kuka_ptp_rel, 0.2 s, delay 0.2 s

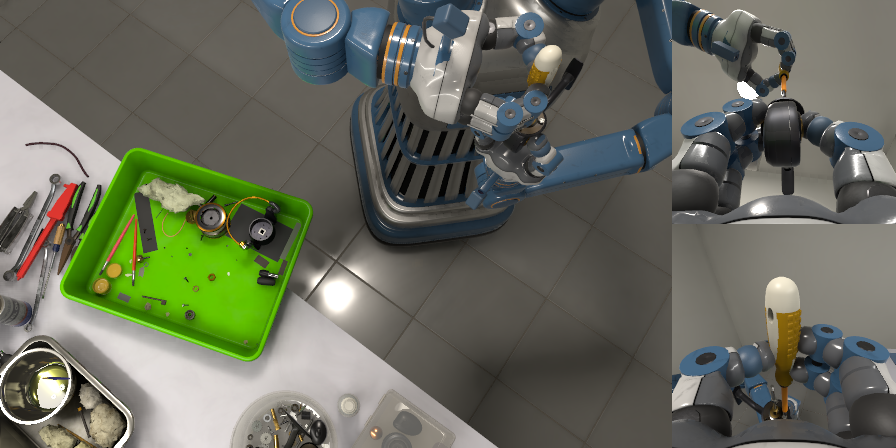R joints -86 -42 -74 112 36 42 11, 433 -174 465, 41 91 7, 89 -39 -23, 12, tips 0 -18 107, 15 17 109, -15 16 108. L joints 14 96 54 96 81 93 54, 414 -134 316, 7 -19 98, 80 60 6, 23, tips 0 23 115, 15 -22 117, -15 -22 117. Torso joints 85. Camera 687 -402 901, -31 4 -95, 14 99 0

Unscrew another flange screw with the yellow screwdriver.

R: PTP_REL {A1 2.92, A2 0.70, A3 2.80, A4 2.36, A5 1.23, A6 -4.25, A7 0.47}
R: GRIP(0.0)
L: PTP_REL {A1 0.31, A2 1.23, A3 1.22, A4 -0.26, A5 -0.98, A6 -1.53, A7 -23.20}
L: GRIP(7.3)
